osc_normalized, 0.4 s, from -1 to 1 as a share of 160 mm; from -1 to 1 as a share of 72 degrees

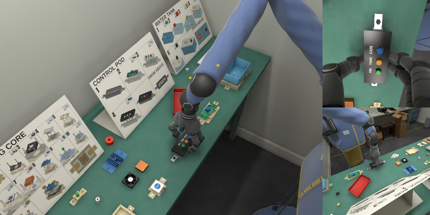R 660 -17 835, 1 0 -100, -98 22 -1, 50, tips 0 -37 177, 15 35 178, -15 35 178. Camera 488 703 1888, 24 -61 -75, -93 -37 0

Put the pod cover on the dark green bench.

[-0.005, -0.001, 0.059, 0.000, 0.000, 0.000, 0.55, 0.000, 0.000, 0.000, 0.000, -0.014, -0.007, 0.000, -0.013, -0.007]
